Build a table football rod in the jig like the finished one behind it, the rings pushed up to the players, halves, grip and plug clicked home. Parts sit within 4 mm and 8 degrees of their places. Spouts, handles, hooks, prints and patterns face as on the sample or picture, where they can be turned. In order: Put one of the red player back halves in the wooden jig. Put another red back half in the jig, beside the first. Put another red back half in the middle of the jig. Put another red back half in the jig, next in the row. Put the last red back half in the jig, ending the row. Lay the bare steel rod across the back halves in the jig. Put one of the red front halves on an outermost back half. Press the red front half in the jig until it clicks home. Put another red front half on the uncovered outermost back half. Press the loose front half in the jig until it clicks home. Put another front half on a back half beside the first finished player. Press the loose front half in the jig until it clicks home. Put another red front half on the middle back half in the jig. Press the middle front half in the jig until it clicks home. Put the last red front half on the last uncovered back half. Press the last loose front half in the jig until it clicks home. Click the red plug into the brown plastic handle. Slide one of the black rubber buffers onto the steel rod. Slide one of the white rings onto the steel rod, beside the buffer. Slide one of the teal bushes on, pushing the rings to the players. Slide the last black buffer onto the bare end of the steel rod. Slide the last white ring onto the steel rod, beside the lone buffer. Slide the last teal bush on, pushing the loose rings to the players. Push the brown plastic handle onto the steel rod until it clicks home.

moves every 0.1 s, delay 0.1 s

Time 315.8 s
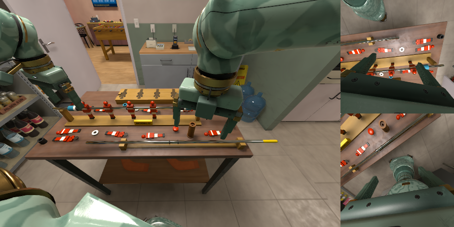C544 R519561296500600500594500466110e584499266 L407566330500600500406500534110e369543277 E520544

hold
R500496499e498492496 L500496499
R500489499e494478491 L500489499e500489499
R500482499e492469488 L500482498e499481498
R500479499e493469489 L500479498e499477497
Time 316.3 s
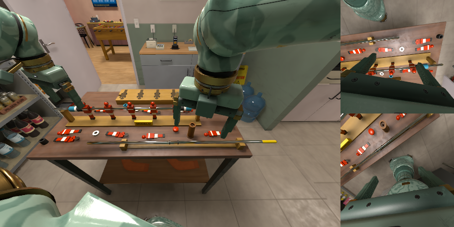C544 R519560297500600500594500466110e583497265 L408566330500600500406500534110e370544277 E520544

R500484499e495477493 L500484499e500481498
Re497487496 L500492501
R501499501
L501500501
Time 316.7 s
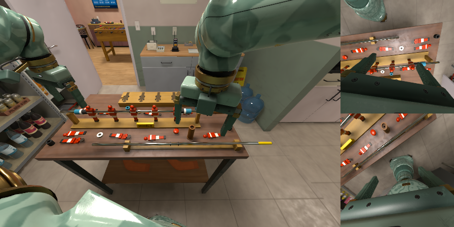C544 R520561299500600500594500466110e582493264 L408566332500600500406500534110e370542279 E520544

hold
hold
R507495501 L496504499500503500460
R516492504 L491510500500507501460
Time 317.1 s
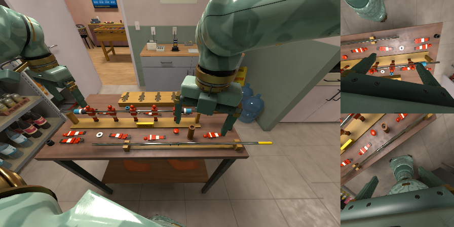C544 R520561299500600500594500466110e582493264 L408566332500600500406500534108e370542279 E520544

R529493507 L487517500500512502460
R540496509 L484522500500515503473e497514490
R548498510 L482525500499517503500e497512489
R550499511 L481526500499518503500e497512488
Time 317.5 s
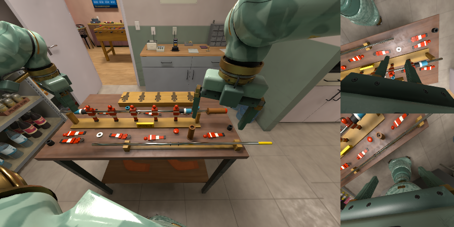C544 R534559302499600500594501466110e590494260 L402575333497600500414497551043e369548276 E520544

R551499511 L479527500499518503500e498514488
R551499511 L479527500499518503500e499516489
R551499511 L480527500499518503500e500516490
R551500512 L481527500499518503500e501516492
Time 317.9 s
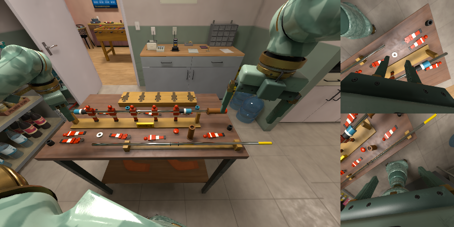C544 R556558307499600500594501466110e603499254 L393587333493600500431495572043e368554271 E520544

R551500512 L480526501498519503500
R550502512 L480527500498518503500
R547505511 L481527500498518503500
R541509509 L481527500498518503500
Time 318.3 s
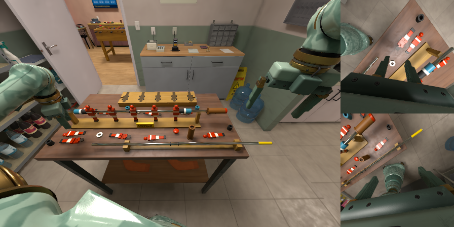C544 R578559312499600500594501466110e612505249 L385598333489599499453495588043e369561267 E520544

R527513506 L482527501498518503500e506520494
R514514503 L483527500498518503500
R505509501 L485526500498517503500
L489524500498516503500
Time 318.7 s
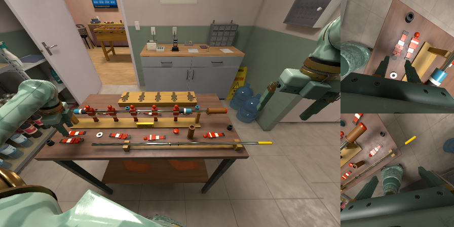C544 R588564314500600500594500466110e616510247 L377610334484599499478497598043e372571265 E520544

L494520500498512502500
R500499500 L497514500499508502500
L499506500499504501500
hold
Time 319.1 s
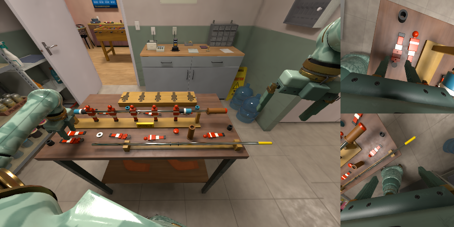C544 R588565314500600500594500466110e616511247 L374618334481598499494500600043e376579264 E520544

L500499500
hold
hold
L504508500e505509500
L508518500
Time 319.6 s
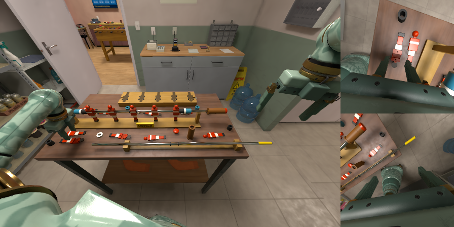C544 R588565314500600500594500466110e616511247 L374618334481598499494500600043e376580264 E520544

L508523500499500500500
L505524500
L502519499
L501511499
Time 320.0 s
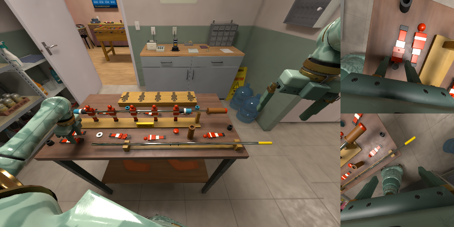C544 R588564314500600500594500466110e616511247 L377628334481598498494501600043e380585264 E520544

L500505499
L500501500
hold
L500499500500499500480
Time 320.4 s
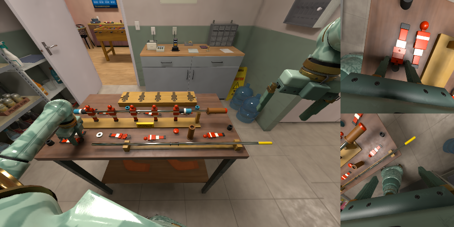C544 R588564314500600500594500466110e616511247 L377630334481598498494501600043e381587264 E520544

hold
L500500499500500500500
hold
hold
L500500500500500500490
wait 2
L500493500e499498500
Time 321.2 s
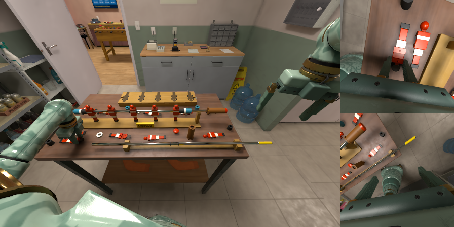C544 R588564314500600500594500466110e616511247 L377630334481598498494501600030e381587264 E520544

L500485500e496493501
L500474499e490484502
L499466499
L499459500
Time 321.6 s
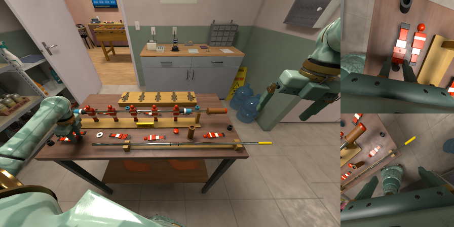C544 R588565314500600500594500466110e616511247 L377626334481598498494501600030e379584264 E520544

L499456500
L500458499
L500461499
L500469500
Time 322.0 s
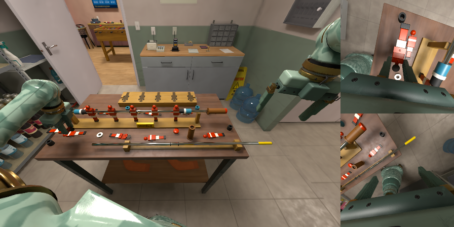C544 R588565314500600500594500466110e616511247 L377607334481598498494501600030e372570266 E520544

L499478500
L499488500
hold
hold
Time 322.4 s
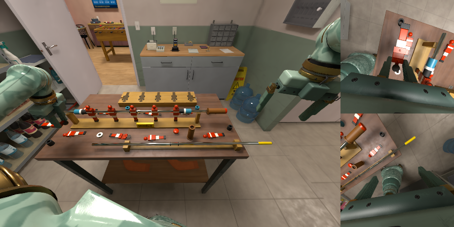C544 R588565314500600500594500466110e616511247 L377597334481598498494501600030e369562267 E520544

hold
B501503500
B504512502
B507524504
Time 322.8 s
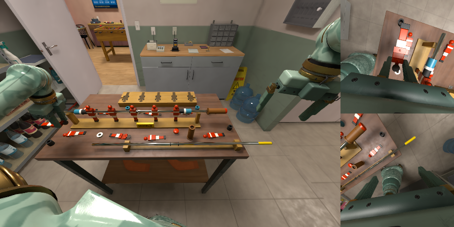C544 R588565314500600501594500466110e616511248 L377597334481598498494501600030e369562268 E520544

B511537505
B514546507
B516553508
B516555508
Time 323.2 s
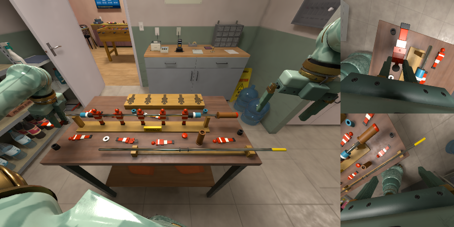C544 R588565314500600501594501466110e613511250 L377597334481598498494501600030e366562269 E520544

B516555508
B515552508
B513545507
B510535505
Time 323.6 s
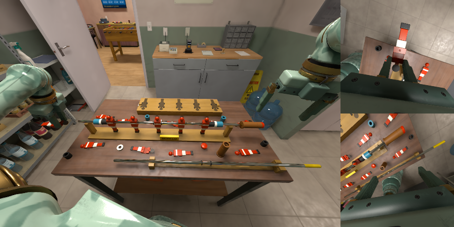C544 R588565314500600500594500466110e616511247 L377597334481598498494501600030e369562267 E520544

B507523503
L503497497 B503511501
hold
hold
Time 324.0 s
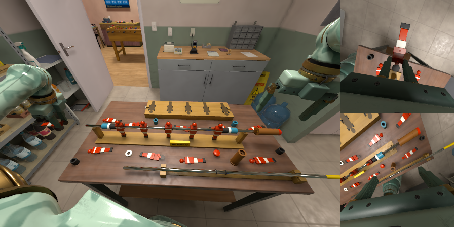C544 R588565314500600500594500466110e617511247 L377597334482598498494501600030e370562267 E520544

hold
hold
hold
hold
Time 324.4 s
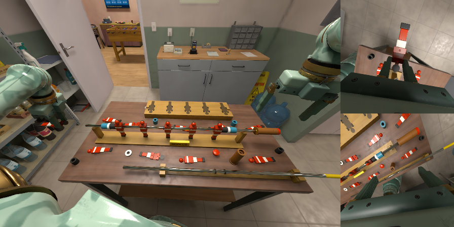C544 R588565314500600500594500466110e616511247 L377597334481598498494501600030e369562267 E520544

hold
hold
Le502506501
Le504510503
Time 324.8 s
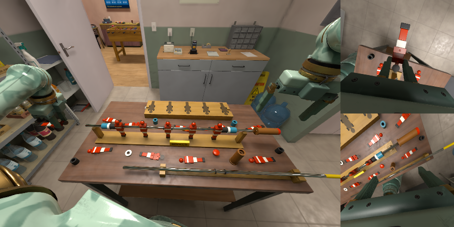C544 R588565314500600500594500466110e616511248 L377597334481598498494501600030e369562267 E520544

L503500501500501500500
L510501505500505500500
L518502510499509499500e500490511
L528503516499513498500e500483516
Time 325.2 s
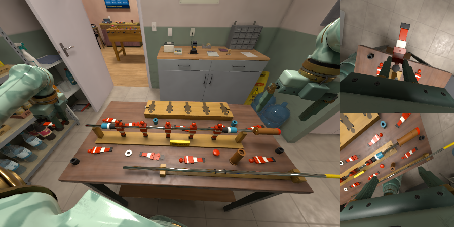C544 R588565314500600500594500466110e616511248 L379597335481598498497501600030e370564269 E520544

L535504519499517497500e502481521
L536505520500518497500e504483522
L536505520500518497500e505482522
L531503518501515498500e507491520
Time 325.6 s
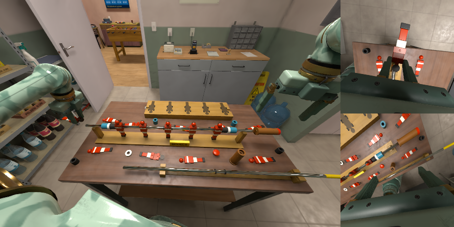C544 R588565314500600500594500466110e616511247 L392599342483599500519503598030e371556277 E520544

L527502516501513498500e511511518
L528503516500513498500
L532504519500516498500
L537504522501518499500
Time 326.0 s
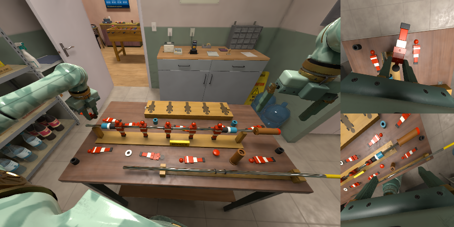C544 R588565314500600500594500466110e616511248 L404601349486599503539503592030e376559286 E520544

L540504522501519499500
L540504522501520499500
L539504521501519499500
L539504522501519499500e531513522
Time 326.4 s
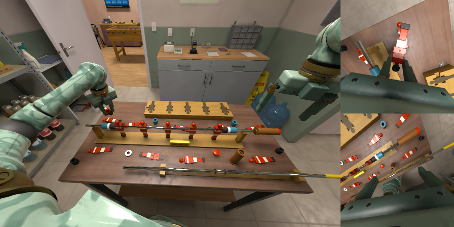C544 R588565314500600500594500466110e616511247 L421603359489599506564502577030e388569298 E520544

L539505522501519499500e530508521
L539505522502519500500e530507520
L538504521502519500500e533510517
L538504521502519500500
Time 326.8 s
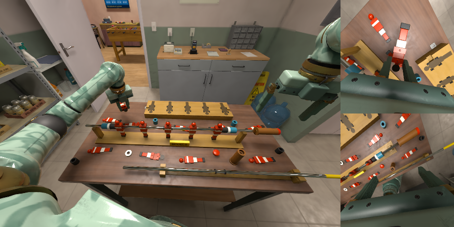C544 R588565314500600500594500466110e616511247 L438605369492599510583501556030e402573307 E520544

L538505522502519500500
L538506521502519500500
L537507521503519500500
L535508520503519500500
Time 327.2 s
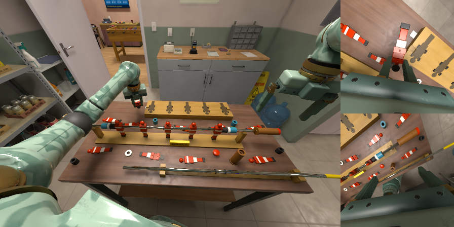C544 R588565314500600500594500466110e616511247 L454607378495599513595501530030e420577314 E520544

L530511517503518500500
L524514513503516500500
L514515508502513500500
L506513504502509500500
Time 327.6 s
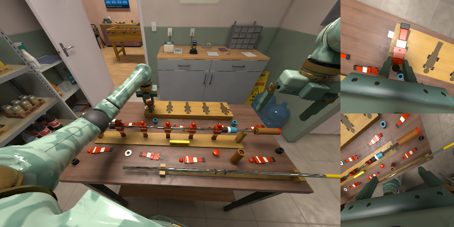C544 R588565314500600500594500466110e616511247 L467611385498599517600501506030e432578317 E520544

L501508501
hold
L499500500500500500500
hold
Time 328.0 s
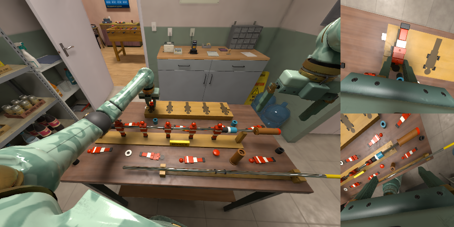C544 R588565314500600500594500466110e616511247 L470616387500598519600501495030e433579316 E520544

hold
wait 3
L499499499
hold
L500499499
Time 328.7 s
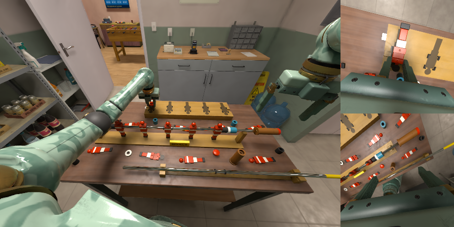C544 R588565314500600500594500466110e616511247 L469616387500598519600501495030e433579316 E520544

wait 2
L498503497501500499500
L497507496
L497508496501500499500
L498506497
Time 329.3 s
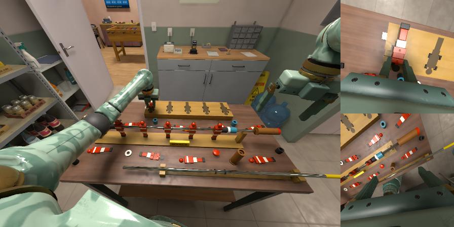C544 R588565314500600500594500466110e616511247 L469617386500598520600501495030e431580315 E520544

L499505498
L499503499
hold
hold
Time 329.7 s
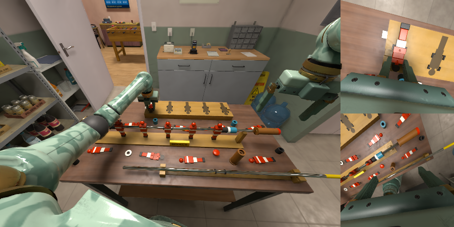C544 R588565314500600500594500466110e616511247 L468619385501598520600500495030e430582314 E520544

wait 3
L500500499500499499500
L500501499
L500503499501499500500
L500503500
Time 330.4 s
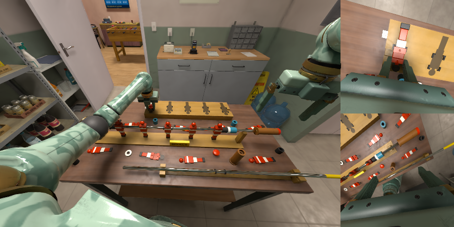C544 R588565314500600500594500466110e616511247 L468620385502598520600499496030e430582314 E520544

L500502501
L500501501
L500501502
L500501502500500500512
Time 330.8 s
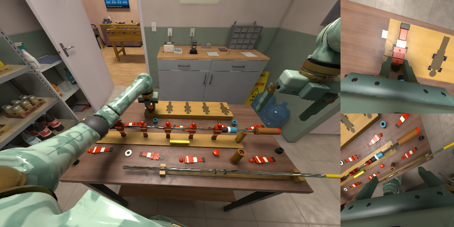C544 R588565314500600501594500466110e616511248 L468621386501598521600500496030e430582314 E520544

hold
L500500501
hold
hold
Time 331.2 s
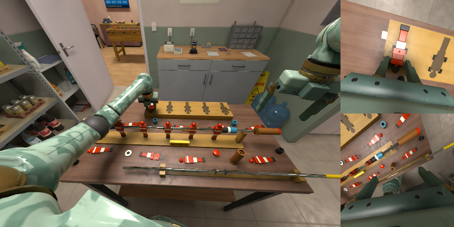C544 R588565314500600500594500466110e616511247 L468621386501598521600500496042e431582314 E520544

hold
hold
L500490500
L499479499500499500500
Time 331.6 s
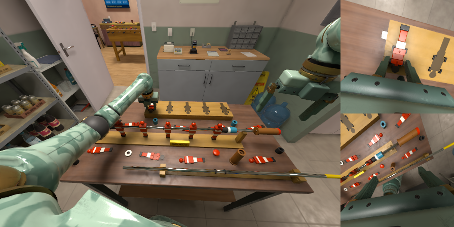C544 R588565314500600500594500466110e616511247 L468621386501598521600500496042e431582314 E520544

L499465499499494500500
L499456499498489499509
L501450496498486499500
L501451491498483499500
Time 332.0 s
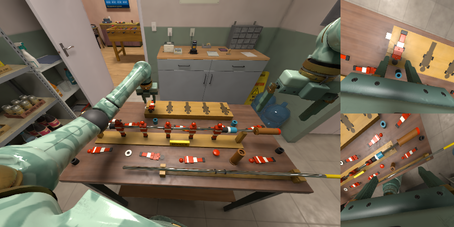C544 R588565314500600500594500466110e616511247 L468605386500598520600498508051e431577317 E520544

L503459482498482499500e490474509
L506468472498482500500e477469507
L508479460498481500500e467464504
L509490452497481499500e469468501
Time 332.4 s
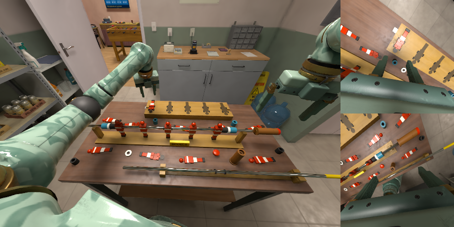C544 R588565314500600500594500466110e616511247 L470589377496598518594498533051e427566321 E520544

L510497447497482499500
L511500445497483500500
L512501444497483500500
L512501444497482500500
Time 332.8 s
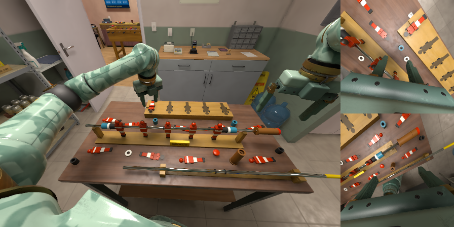C544 R588565314500600500594500466110e616511247 L475587355492599514582498557051e416554321 E520544

L511501444498482500500
L511501444498483500500
L512502444498483501500
L512505447498482501500e514488506
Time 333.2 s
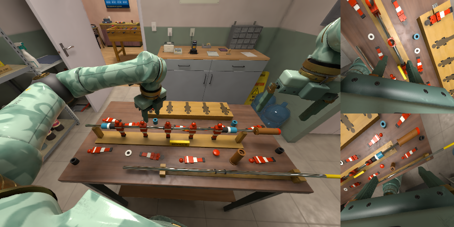C544 R588565314500600500594500466110e616511247 L480587331489599511565499576051e415546321 E520544

L510513454499481501500
L508523462499481501500
L505534472499481501500
L503542482499482501500
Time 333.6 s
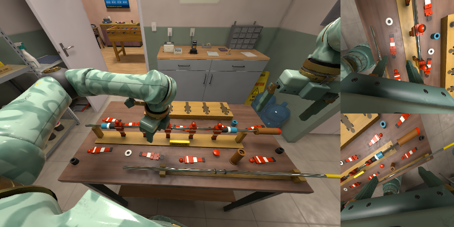C544 R588564314500600500594500466110e616511247 L484594313485599507541500591051e421543324 E520544

L502546490500483501500e505532498
L501544496500485501500
L499536498500489500500
L499524499501493500500
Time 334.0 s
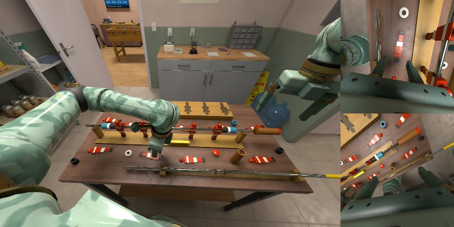C544 R588565314500600500594500466110e616511247 L485614310481598502518501598051e424555323 E520544

L500512499
L500503500500499500500
L500500500
hold
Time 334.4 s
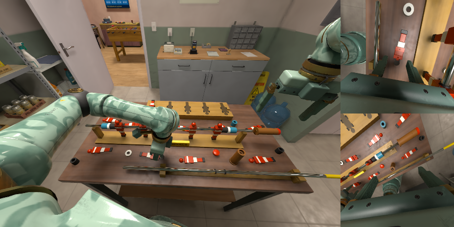C544 R588565314500600500594500466110e616511247 L484619310481598502513500599051e424559322 E520544

hold
hold
L501508501
L501518503500500499500
L501523502
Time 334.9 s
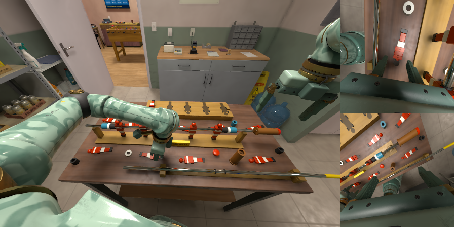C544 R588565314500600500594500466110e616511248 L485621311481598502513500599051e424560322 E520544

L501523501
L501518500
L500511500
L499504500
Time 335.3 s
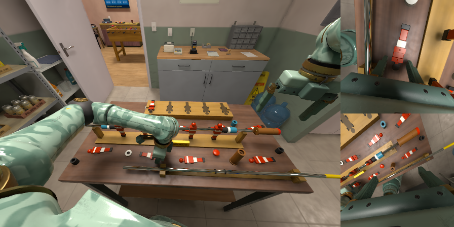C544 R588565314500600500594500466110e616511247 L485630311482598502513501599051e424567320 E520544

hold
L500500499
L500500499500499500471
hold
